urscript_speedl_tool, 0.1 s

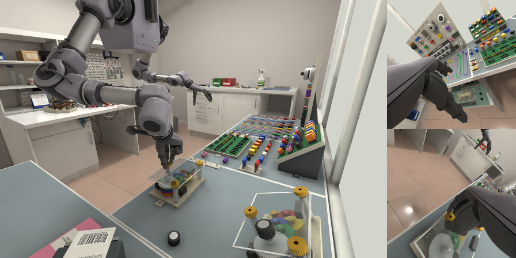R -98 305 545, -1 100 -1, 19 1 98, 18, tips 15 31 124, 22 65 125, 5 64 125, -11 40 64, -27 38 57. L 58 201 1205, 23 97 -5, -94 24 22, 96, tips 15 12 123, 26 -105 124, 5 -106 125, -16 -106 122, -40 -102 103. Base. Camera 391, 0 31 95, 100 1 0

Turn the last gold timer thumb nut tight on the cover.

speedl(in_tool([-0.007, 0.005, 0.000, 0.00, -0.03, 1.95]), a=5) # right
rq_move(246) # right
set_thumb([0.001, 0.024, -0.001]) # right
set_index([-0.001, -0.023, -0.002]) # right
set_middle([0.000, -0.021, -0.007]) # right
set_ring([0.000, 0.000, -0.013]) # right
set_little([-0.001, 0.000, -0.012]) # right
speedl(in_tool([0.000, 0.000, 0.000, 0.00, 0.00, 0.00]), a=5) # left
rq_move(0) # left
set_thumb([0.000, 0.000, 0.000]) # left
set_index([0.000, 0.000, 0.000]) # left
set_middle([0.000, 0.000, 0.000]) # left
set_ring([0.000, 0.000, 0.000]) # left
set_little([0.000, 0.000, 0.000]) # left
set_base([0.000, 0.000, 0.00])
